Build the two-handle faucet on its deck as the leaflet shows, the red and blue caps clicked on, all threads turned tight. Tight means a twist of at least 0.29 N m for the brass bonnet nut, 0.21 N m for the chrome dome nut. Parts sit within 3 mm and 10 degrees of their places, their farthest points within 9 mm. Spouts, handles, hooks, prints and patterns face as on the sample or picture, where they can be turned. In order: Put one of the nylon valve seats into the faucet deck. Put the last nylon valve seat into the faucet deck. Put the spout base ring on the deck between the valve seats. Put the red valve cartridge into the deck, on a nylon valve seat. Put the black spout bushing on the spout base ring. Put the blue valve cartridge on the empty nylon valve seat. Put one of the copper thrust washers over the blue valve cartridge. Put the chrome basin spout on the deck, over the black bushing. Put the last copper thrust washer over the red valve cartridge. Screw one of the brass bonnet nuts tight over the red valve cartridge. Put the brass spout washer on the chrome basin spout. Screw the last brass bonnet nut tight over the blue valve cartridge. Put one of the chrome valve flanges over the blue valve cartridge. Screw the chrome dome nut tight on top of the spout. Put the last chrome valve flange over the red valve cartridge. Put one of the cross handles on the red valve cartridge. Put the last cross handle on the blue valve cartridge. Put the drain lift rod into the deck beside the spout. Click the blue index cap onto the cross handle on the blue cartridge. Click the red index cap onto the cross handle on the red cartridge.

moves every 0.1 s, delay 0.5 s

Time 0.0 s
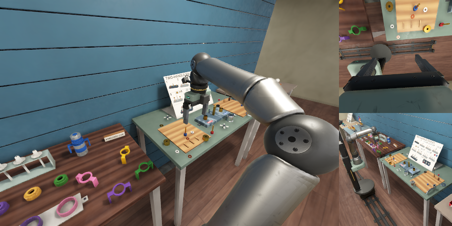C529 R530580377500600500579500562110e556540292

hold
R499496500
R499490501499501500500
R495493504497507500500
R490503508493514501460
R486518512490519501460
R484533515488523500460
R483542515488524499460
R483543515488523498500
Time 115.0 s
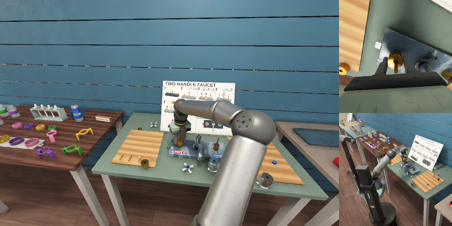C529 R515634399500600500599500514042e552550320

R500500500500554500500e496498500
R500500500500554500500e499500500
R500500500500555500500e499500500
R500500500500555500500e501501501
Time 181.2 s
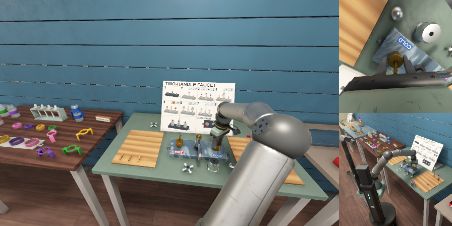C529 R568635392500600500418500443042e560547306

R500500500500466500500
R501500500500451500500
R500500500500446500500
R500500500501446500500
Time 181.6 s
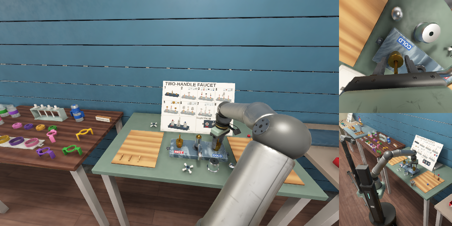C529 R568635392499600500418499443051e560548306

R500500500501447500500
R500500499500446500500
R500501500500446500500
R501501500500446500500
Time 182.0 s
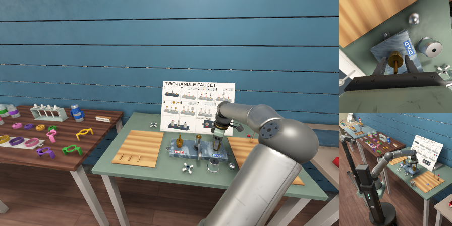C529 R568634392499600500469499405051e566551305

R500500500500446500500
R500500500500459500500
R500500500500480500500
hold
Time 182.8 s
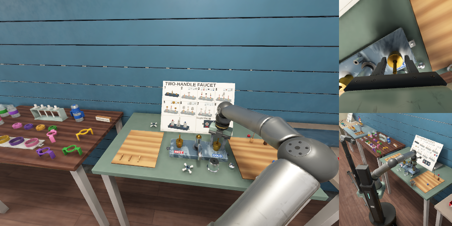C529 R568635392500600500588500453051e579562303

R500500500499500500490
R500500500499510500490
R500500500500528500490
R500500500500541500500
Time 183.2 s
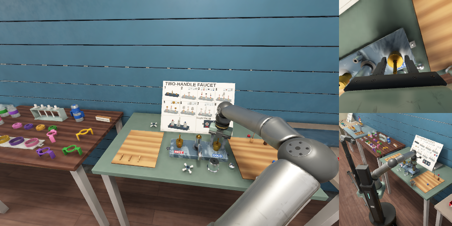C529 R568634392499600500588501453042e579562303

R500500500500545500500
R500500500499546500500
R501500500499548500500
R501500500500539500500
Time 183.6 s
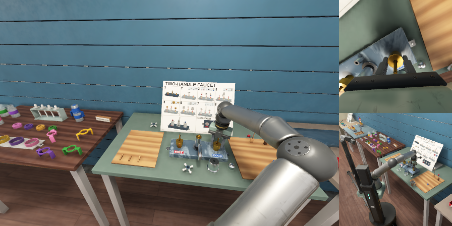C529 R568635392499600500578501438042e578560303

R500500500500520499500
hold
R500500500500503500500
hold
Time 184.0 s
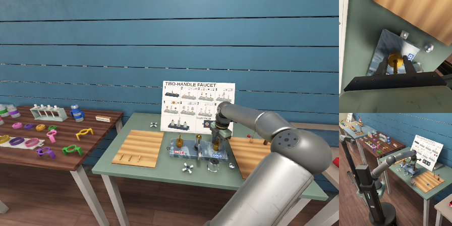C529 R568635392499600499533500405043e573556304

R500500500500502500510
R500500500500502500509
hold
hold
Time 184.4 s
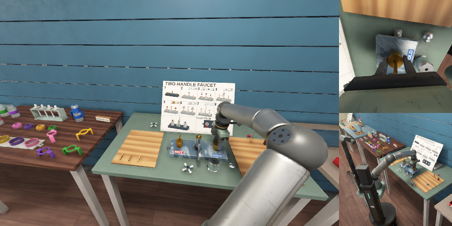C529 R568635392499600500508500400042e570554304

hold
hold
R500492500
R500481500
R500466499
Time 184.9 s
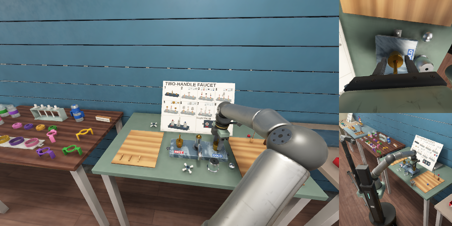C529 R568635392499600500507500400051e570554304

R502457498
R510461488501499500500
R517473480502498500500
R513486484e489487482
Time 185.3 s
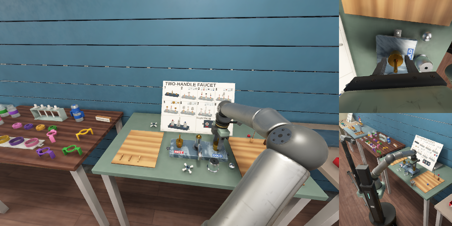C529 R568631392499600500506500400051e569552304

R504496495501499500500e482487496
Re481489503
Re482491504
R505501495500500499513e484491499
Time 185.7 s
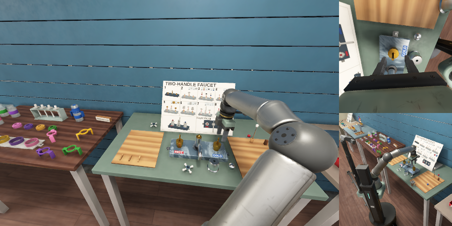C529 R572615387499600502508502400051e566547297

R518505480502498499500e490489483
R530509466504497499500
R534510459505497499500
R534510459505496499500
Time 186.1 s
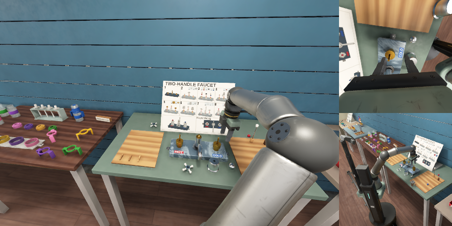C529 R573614386499600503509503400051e558542296

R534510460505496499500
R534511461505496499500
R534511460504496499500e497498475
R533511462504497499500e499499478
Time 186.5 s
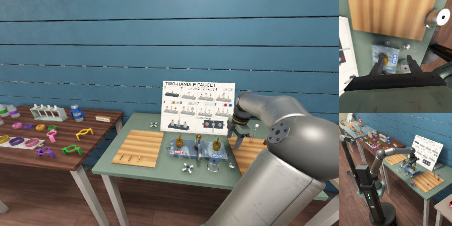C529 R584617373501600508512507401064e555538285

R529512466504497499500e500499483
R523513472503497499500e498499490
R513512484e499500498
R505510494e500500501
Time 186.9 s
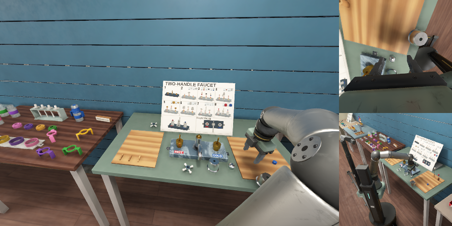C529 R599622356502599515519515403064e553536273

R502506498e500500502
R500502500500500500500
R500500500
hold
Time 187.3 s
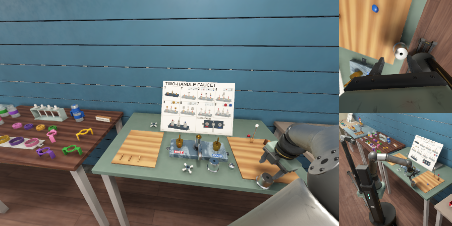C529 R608626344502598520522519404064e553535268

R500502500
R500509500
R500517500
R500524500
R500525500
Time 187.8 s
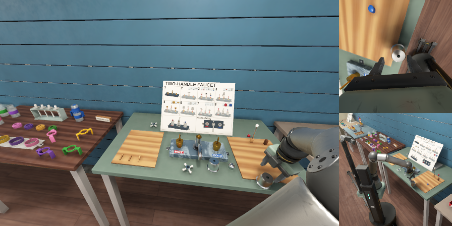C529 R609628343502598520523519404064e553536268

R500520500
R500512500
hold
hold
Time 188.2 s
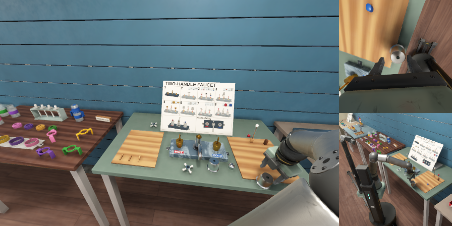C529 R609634343502598520522519404064e557537269

R500500500501500500460
R500500500501500500460
R500500500500500500460
R500500500499500500490
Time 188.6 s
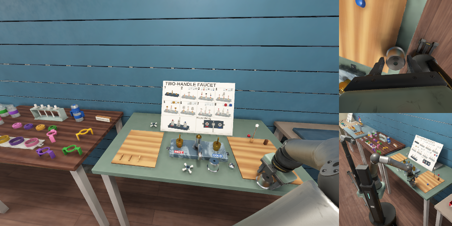C529 R609641343502598520523519404064e560539269

R500500500500500500490
R500500500500500500490
hold
hold
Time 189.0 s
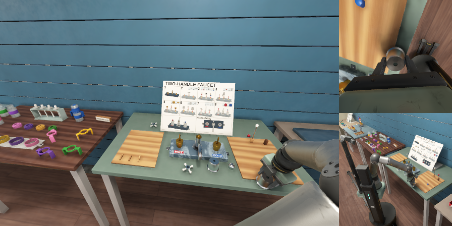C529 R609641343502598521523520405051e560539269

hold
hold
R500493500
R499484501
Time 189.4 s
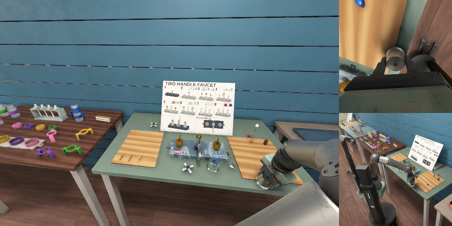C529 R609641343502598520523519404051e560539269

R495471505500497499500
R491462511499494499500
R484462519497491499500
R478468526496487498500e488494513
R473476532496484498500e494497516
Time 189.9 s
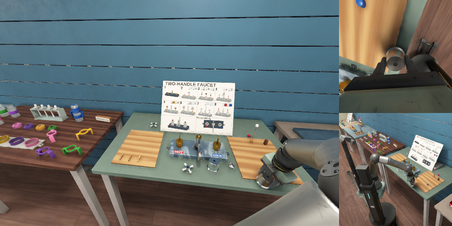C529 R609639343502598520523519404051e559539269

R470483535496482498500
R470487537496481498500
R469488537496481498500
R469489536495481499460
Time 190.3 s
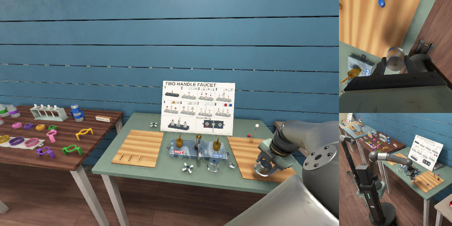C529 R602623351502599517536515408051e552535271

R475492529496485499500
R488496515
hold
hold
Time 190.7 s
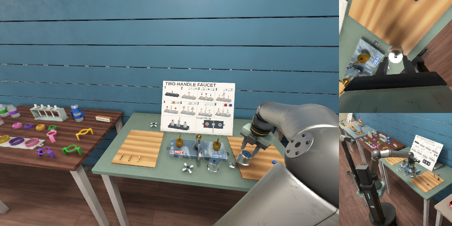C529 R589616367501599511561508421041e554537280

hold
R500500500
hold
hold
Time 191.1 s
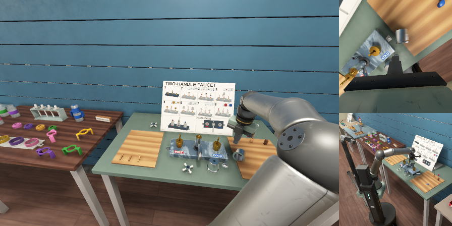C529 R583614375501600507571504430000e557539285

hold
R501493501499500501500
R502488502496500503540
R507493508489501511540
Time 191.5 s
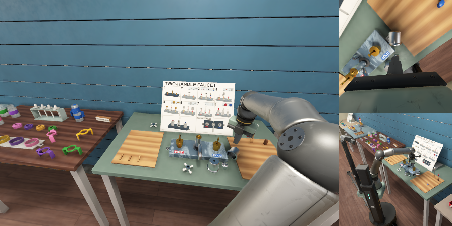C529 R583614375501600507571505429000e557539285

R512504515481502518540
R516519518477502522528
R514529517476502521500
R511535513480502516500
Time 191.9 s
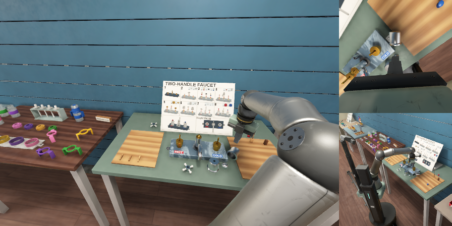C529 R583611375499600505571504429000e558540287

R506533509487501511500
R504524504493500506500
R502516502
R500507501
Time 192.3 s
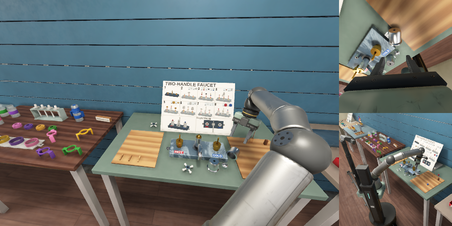C529 R589617382470592475567503426059e576563311

hold
hold
hold
R500506499
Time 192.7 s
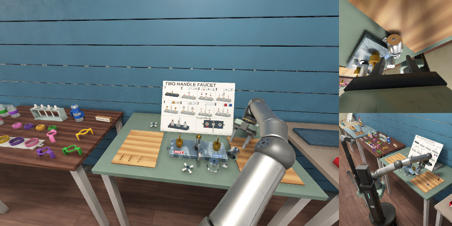C529 R591628384460584464567500426059e579578322

R500513499
R500520500
R500524500
R500523500e503505500
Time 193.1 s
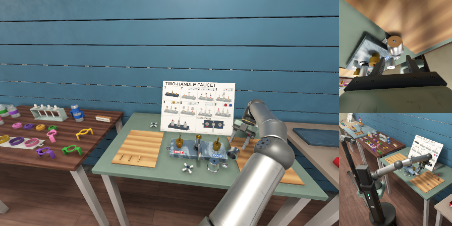C529 R591628385460584464567500425059e579578322

R500519500e502504501
R500513501e501503501
R500509500
hold
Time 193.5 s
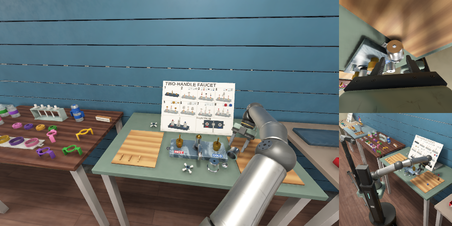C529 R591636384460584464567500425059e581580322

hold
hold
R500500500500500500460
R500500500500500500460
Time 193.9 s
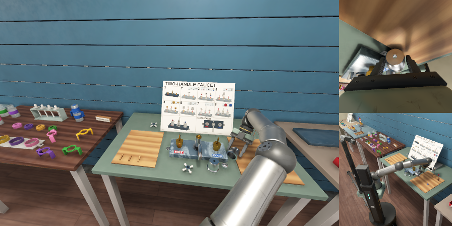C529 R591642385460584464567500425059e582581322

R500500500500500500460
R500500500500500500490
R500500500500500500490
R500500500500500500490
hold
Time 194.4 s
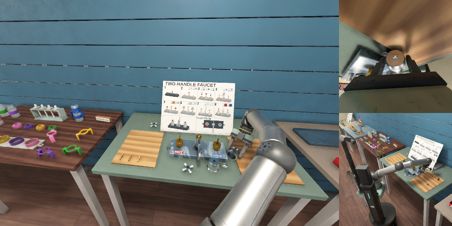C529 R591643384460584464567500425051e582581322

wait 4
Re496496502
Re492493504
R500499500e491492505
R500493500e491491504
R500483500e493491502
R499468500502499500500e493487497
R497457501506498501500e493480491
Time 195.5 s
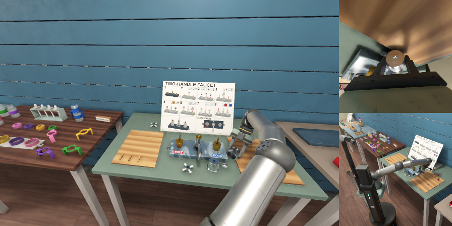C529 R591643384460584464567500425051e580580323

R492454503516494501500e494468476
R487459505526490501500e494460461
R483468506531487500500e493459452
R482476507533486498500e492461449
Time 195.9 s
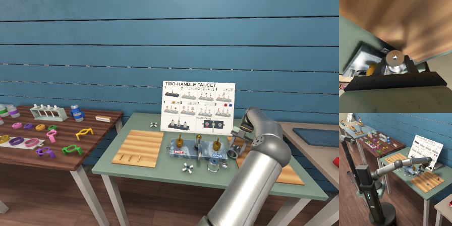C529 R591635384460585465567501426051e577575323

R482482507534486496500e490465448
R483486507534486493500
R483489507533486490500
R483489507533486488500
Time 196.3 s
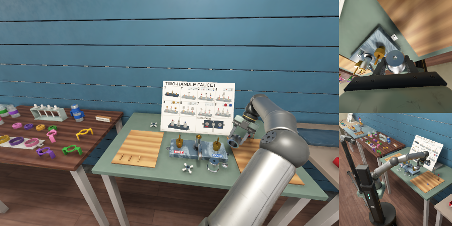C529 R587619386462592486575521437051e575564314

R484490507532486485500
R484492506531488482500
R487496504524491485500
R494498502512496493500
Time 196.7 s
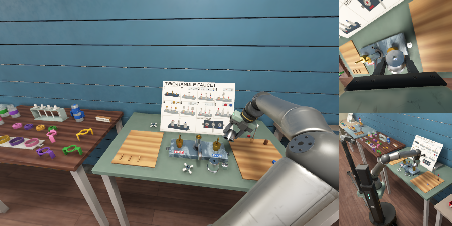C529 R578611390471591530590537475051e568546286

hold
R500500500500500500500
hold
R500500500
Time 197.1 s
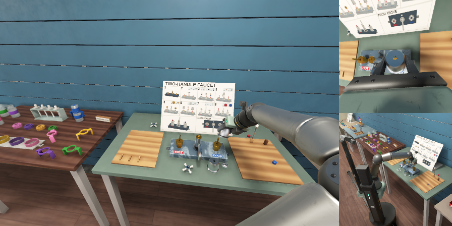C529 R571608392483576562598518505051e564542270

hold
Re494497502
Re489494504
R499500500500499500500e490494504
R499501500501493499500e505502501
R497503501503486498500
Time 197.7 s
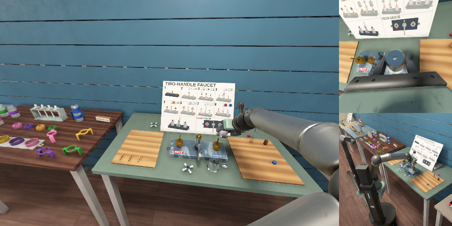C529 R571608392483575564598517506051e565542269

R496505502506478497500
R494505502508473497500e541532499
R495505501510471497500e540536502
R494506501511472497500e540540503
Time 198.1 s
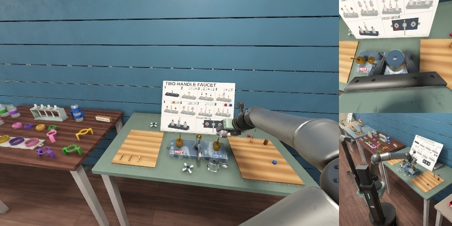C529 R571608392482575564598517508051e563540270

R495505501509478498500
R497503501507485499500
R498500500504492499500
hold
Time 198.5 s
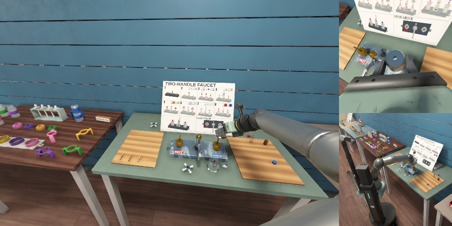C529 R569610393464570562590510542051e579554269

R499500500
hold
R500501500500500500507
R500505500
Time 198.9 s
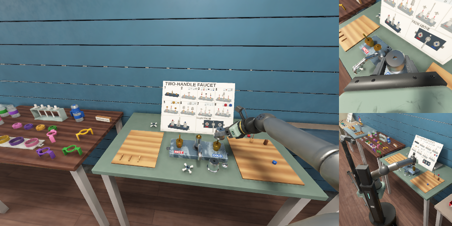C529 R567612394449564557575501566051e589564271

R500512500
R500520500
R500525500
R501524500
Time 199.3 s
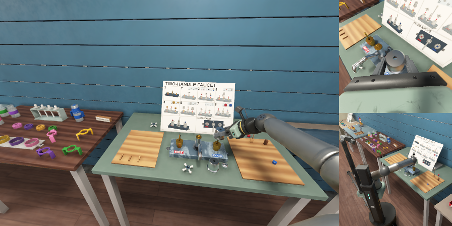C529 R567612394448564557573500568051e589565271

R500518500
R500515500
R500515500
R501520499
